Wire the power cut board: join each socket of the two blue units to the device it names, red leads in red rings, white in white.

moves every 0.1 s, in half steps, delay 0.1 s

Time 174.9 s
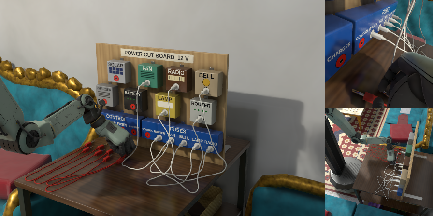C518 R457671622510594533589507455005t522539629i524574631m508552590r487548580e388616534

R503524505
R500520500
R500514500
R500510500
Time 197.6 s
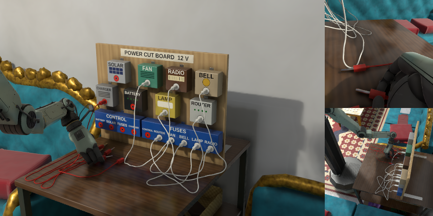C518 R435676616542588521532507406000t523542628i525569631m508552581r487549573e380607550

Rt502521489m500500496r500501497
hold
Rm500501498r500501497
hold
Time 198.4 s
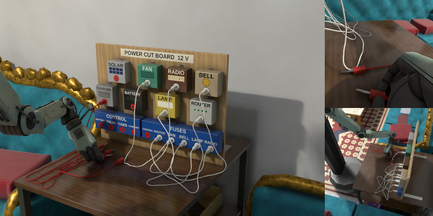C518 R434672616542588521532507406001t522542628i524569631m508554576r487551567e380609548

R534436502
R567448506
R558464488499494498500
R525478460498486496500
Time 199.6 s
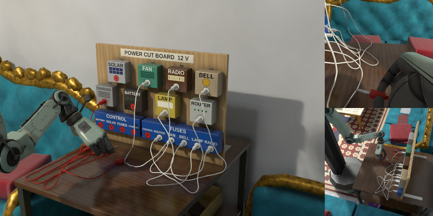C518 R450656592536587533565502424001t522542628i524569631m508554576r487551567e378624516

R559502579496474495500
R553500586497474495500
R551500582500474496500
R552504551501480497500
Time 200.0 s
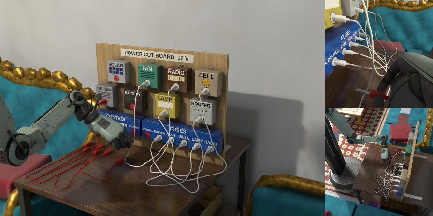C518 R463656609531588537579497439001t522542628i524569631m508554576r487551567e385619527

R551508509
R532508494
hold
hold
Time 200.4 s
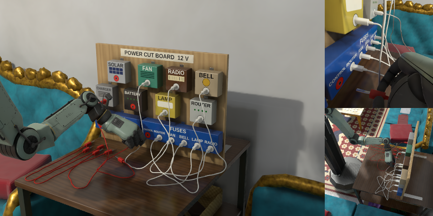C518 R471657612529587539583497444001t522542628i524569631m508554576r487551567e388619528

hold
hold
hold
hold
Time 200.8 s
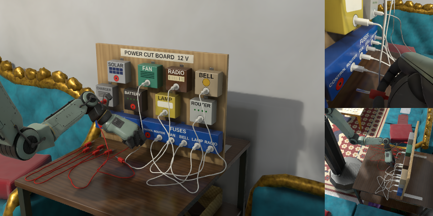C518 R471657612530587539583497444001t522542628i524569631m508554576r487551567e388619528

hold
R509498514
R517498527498502501500
R519500531498504501500
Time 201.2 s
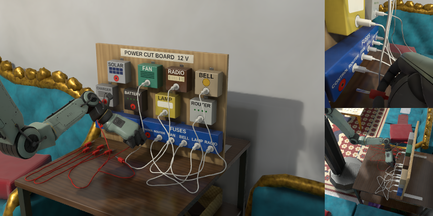C518 R473657615530587538582497443001t522542628i524569631m508554576r487551567e389617531

R517500527
R511498519
R507498510
R503498507500500500500
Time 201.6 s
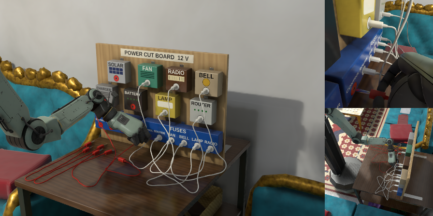C518 R476657619530588538582497442001t522542628i524569631m508554576r487551567e392614536

R504500509
R504500509
R505500506
R504498505
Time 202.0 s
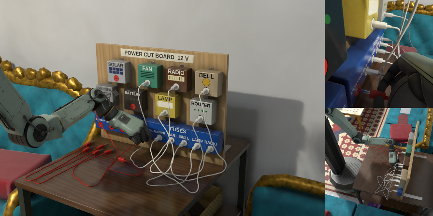C518 R477657621530588538582497442001t522542628i524569631m508554576r487551567e393612538

R501500502
hold
hold
hold
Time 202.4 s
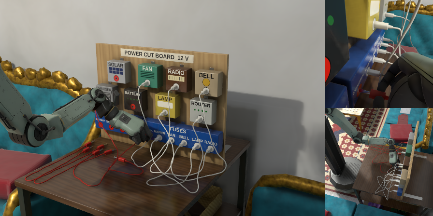C518 R477657621530588538582497442001t522542628i524569631m508554576r487551567e393612538

R503498507509498496500t503522488i505477486r500501500
R507498515519496489500t503523487i505477485
R508498518522494485500i505476484
R507496519520494486500t503524487
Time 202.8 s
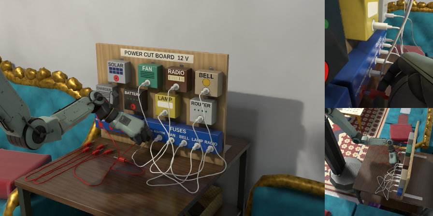C518 R479657624535581547583497444001t522542628i524569631m508554576r487552567e392614535

R505496515514496491500
R503494512
R507496519502502499500
R513496527502506499500
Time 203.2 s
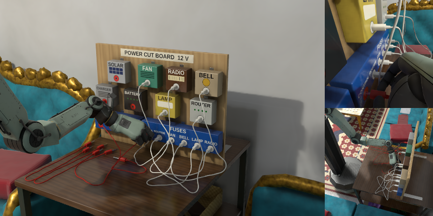C518 R479657625537577552583498444000t521543628i524570632m508554576r487552567e391615534

R515498533501506497500
R514498531499504498500
R511498524500502500500
R511498524
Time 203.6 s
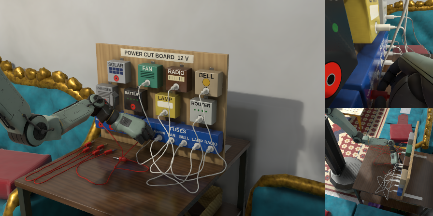C518 R481657628540577550580497440000t519543627i524570632m508554576r487552567e393612539

hold
hold
R505498511t507522488
R501498502500500500500t506515493i504482488m500499503r500499503
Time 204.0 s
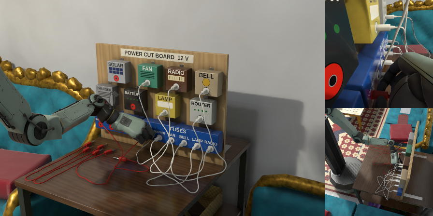C518 R481656628540577550580497440000t518543627i524570632m508554576r487552567e393612539

R501500502t505502499i501496495m500498508r500497507
R500496500t503492502i499507498m499500509r500498508
R492476488t503491503i499508499m500500507r500499507
R482460471t502491502i499508500m500500507r500499506
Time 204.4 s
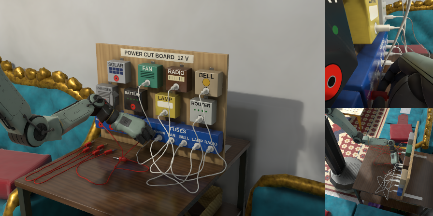C518 R480654627540577550580497440008t522537629i524575630m508553585r487549576e392613537

R471464452498496501500t501496500i500504500
R466476445496490502500t500500499i500501500
R474490459494480501500i500499500
R487500477493470499500
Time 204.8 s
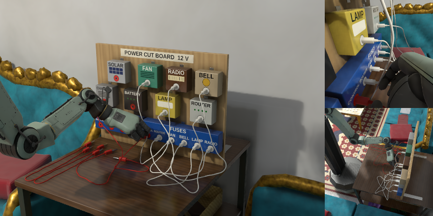C518 R474648617535578551585496447012t522534629i523579630m508553590r487548579e387620526

R494506487491464500500
R495506489491464500500
R494504487491464500500
R491506486491464500500
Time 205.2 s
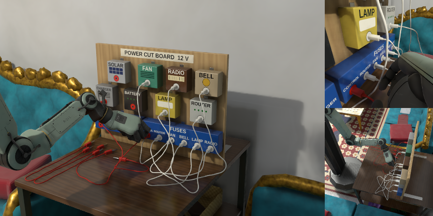C518 R472650614521582553596493472012t522535628i523578630m508552590r487548579e385623517

R492508488493464499500
R493508490493466499500
R493508490491466500500
R493506490491464500500
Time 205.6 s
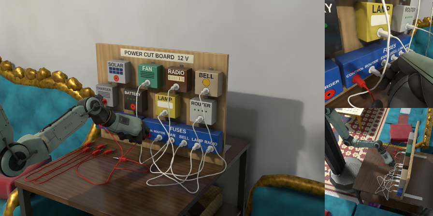C518 R469652612507585551600492499012t522535628i523578630m508552590r487548579e384624511

R492506488491464500500
R492508488491464500500
R493508490491464500500
R493506490491464500500
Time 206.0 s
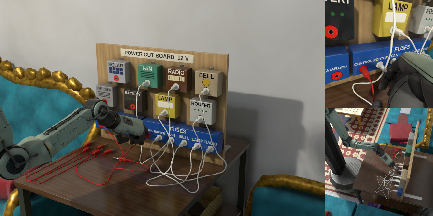C518 R467654609494589545596493527012t522535628i523578630m508552590r487548579e386624509

R493506490491466500500
R493508490491466500500
R491508491491464500500
R493506490492466502500
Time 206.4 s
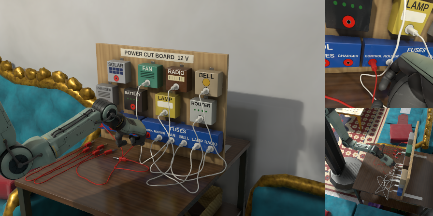C518 R465655607483592536585495553012t522535628i523578630m508552590r487548579e389624509

R497504493494480501500
hold
hold
hold
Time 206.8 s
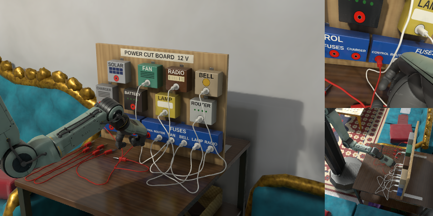C518 R464656606480593532580497560012t522535628i523578630m508552590r487548579e391623510

hold
R495500527500498500500
R491502553
R489502562500498500500
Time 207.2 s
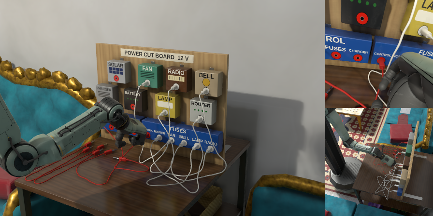C518 R463656611480593532579497561012t522535628i523578630m508552590r487548579e392622513

R489504558
R490510553500498500500
R491520546
R495540527
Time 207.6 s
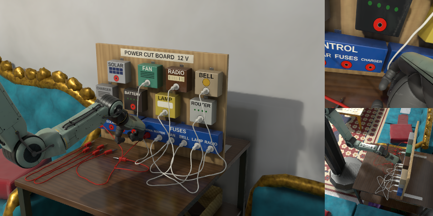C518 R461659623479593531578497562012t522535628i523578630m508552590r487548579e395619520

R497554508
R497562493
R492570484497498504500
R489558472i500498500r500501501
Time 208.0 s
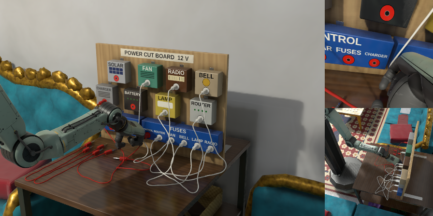C518 R461666623483592534579492561013t522535628i523581631m508553590r487548579e393620518

R485544458
R484534452i501495500
R489524457i501495500m499500500
R497504475i500498500
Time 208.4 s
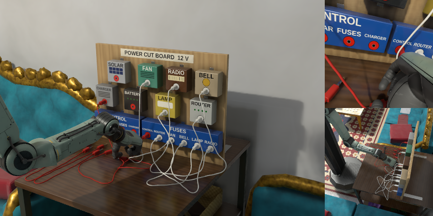C518 R459671614481593532578495562011t522535628i524577631m508553590r487549580e389623512

Ri500501500
hold
Rt500499501
Rm501500500
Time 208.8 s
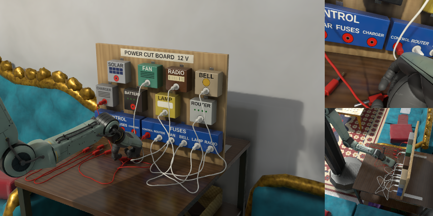C518 R458671613479593531578496562011t522535628i524578631m507553590r487549580e389623511

hold
Rt499499500
hold
R500502500500498500500
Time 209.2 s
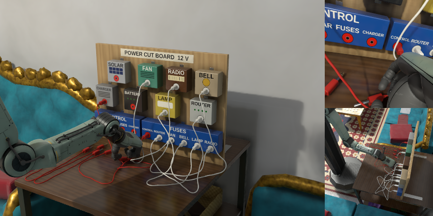C518 R458671613479593531578496562012t522534629i524578631m508553590r487549580e389623511

R503504501500486500500m500500499
R504508505501476502500
R506514504501478502500
R504518503500484500500
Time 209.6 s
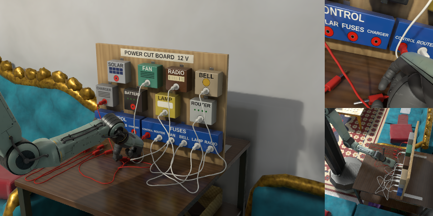C518 R459673613475593528569497572012t522534629i524578631m508553589r487549580e393622513

R501516502500490500500
R500516500m500500501
hold
hold
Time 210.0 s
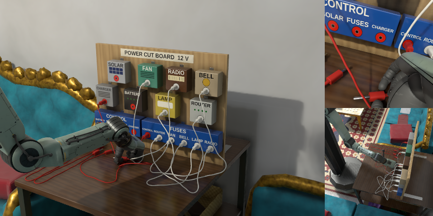C518 R459676614474593527566496575012t522534629i524578631m508553590r487549580e395621514

Rr500499499
hold
Rt500501500i500498500
Rt499505500i500495500
Ri500495500
Rt499503500i500495500
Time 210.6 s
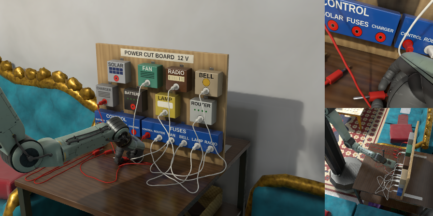C518 R459676614474593527566496575006t523538628i524574631m508553590r487548579e395621514

Ri501495500
Rt500497500i500499499
Rt500505497i501492496m500500498r500501499
Rt501514493i503485491m500499496r500500497
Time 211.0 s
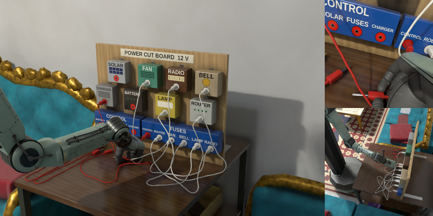C518 R459676614474593527566497575004t523538628i524571630m508553589r487548579e395621514

Rt502521490i504480489r500500496
Rm500500496
Ri504481489m500500496r500500497
Rt502519490i504480488m500500496r500500497
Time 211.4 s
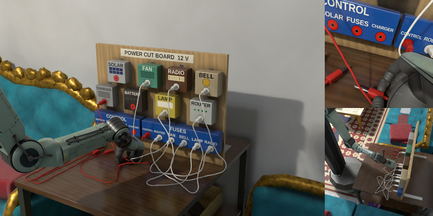C518 R459676614474593527566497575000t524541627i525569630m508552584r487548575e394621514

Rt501520490m500500496r500500497
Ri504479488m500500496r500501497
Rm500500496r500501497
R500498500
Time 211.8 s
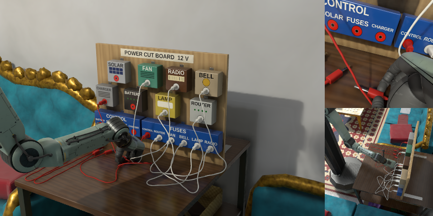C518 R459676614474593527566497575000t524541628i525569631m508552579r487549571e394621514

R501486497t502521488i504478486m500501497r500501497
R505468496
R509448496500504500500
R508444494498508501500m500501499r500502499
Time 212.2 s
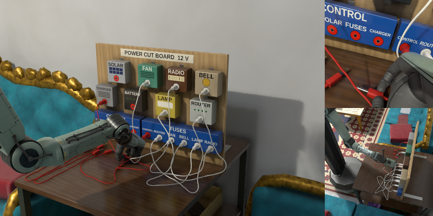C518 R460669613474593528567497574001t524541628i525569631m508553576r487550568e394621514

R503462496498520501500
R497482499497530499500
R496490500496534500500
R496490502496536500500
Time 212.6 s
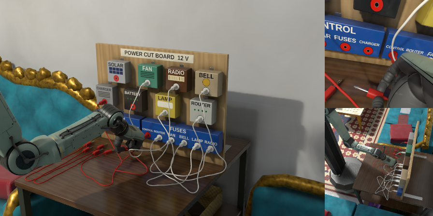C518 R460664612480593530580498559001t524541628i525569631m508554576r486552568e391623513

R496492502497536499500
R495492503497536499500
R495492503497536499500
R493492503497534499500
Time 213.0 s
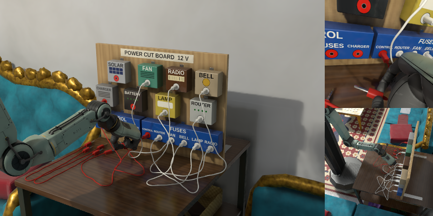C518 R460662613489594533594499535001t524541628i525569631m508554576r486552568e386623513

R493492503496534500500
R495492504496536500500
R495492504496536500500
R494492505496536500500
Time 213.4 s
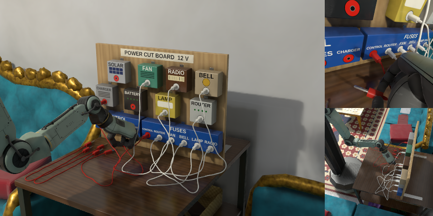C518 R459660613498595532600499508001t524541628i525569631m508554576r486552568e385623517

R493492503496536500500
R493492503496534500500
R494492505496534500500
R494492505497536499500
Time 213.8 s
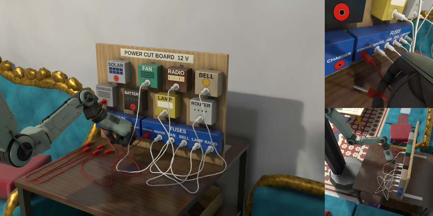C518 R458658614507595529598499481001t524541628i525569631m508554576r486552568e385621524

R495492504496536500500
R494492505496534500500
R494492505496534500500
R494496507496532500500
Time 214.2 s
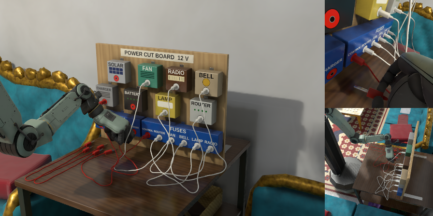C518 R457657615515596524589498455001t524541628i525569631m508554576r486552568e386617533

R494502520497524499500
R493506528498516501500
R495504518
hold
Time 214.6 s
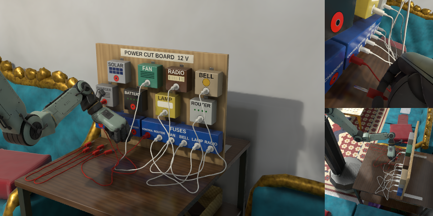C518 R456657619518596520582497443001t524541628i525568631m508554576r486552568e388612541

hold
R499500498
hold
R502502504
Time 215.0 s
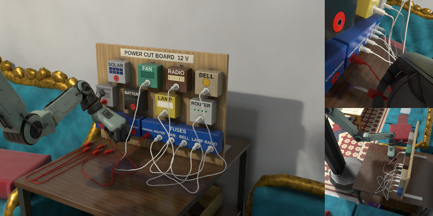C518 R456657619517596520582497444001t524541628i525568631m508554576r486552568e388612541

R508502516501502497500
R515502528503504496500
R517502532504504498500
R516502530504504498500
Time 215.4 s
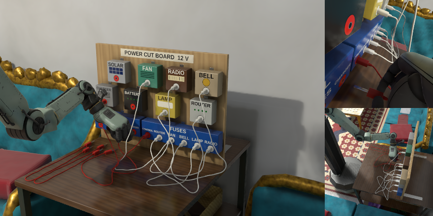C518 R458658624519596521581497442001t524541628i525569631m508554576r486552568e389608546

R511500519
R507498510
R505498506
R504500509
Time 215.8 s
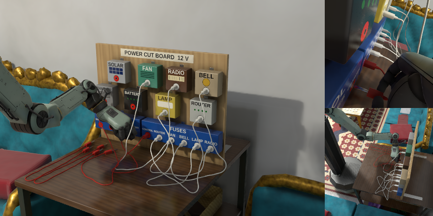C518 R460658627520595522580497441001t524541628i525568631m508554576r486552568e391606549

R504500509
R505498511
R505498511
hold
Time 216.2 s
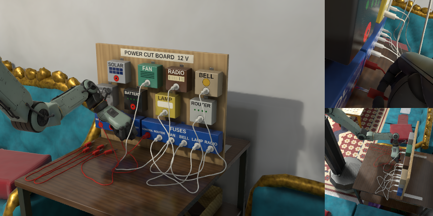C518 R461658628520595522580497441001t522541628i524569631m508554576r486552568e391605550

hold
hold
hold
R498498501
R495498494
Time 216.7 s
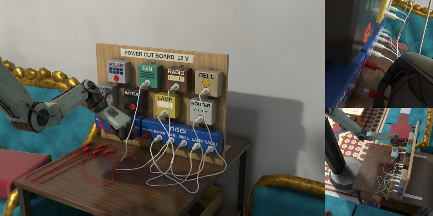C518 R461658628520595523580497441001t523541628i524569631m508554576r486552568e391606549

R495502494
R497502495
hold
hold
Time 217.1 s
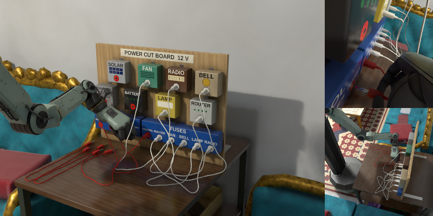C518 R460658627520595522581497441001t523541628i525569631m508554576r486552568e391606548

hold
hold
hold
R501496502501498497500
R502494504503496496500
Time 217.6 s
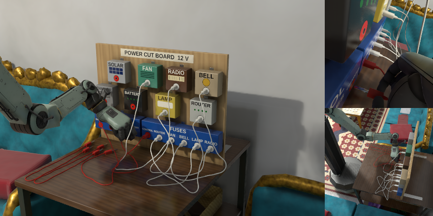C518 R460658627521595523581496441001t523541628i525569631m508554576r486552568e390607548

R503496505503498496500
R505498506
R506498508
R506498508
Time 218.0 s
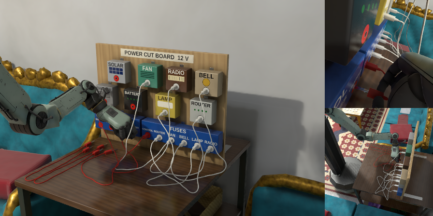C518 R461657628522595524581496442001t523541628i525569631m508554576r486552568e391606549

hold
hold
hold
hold
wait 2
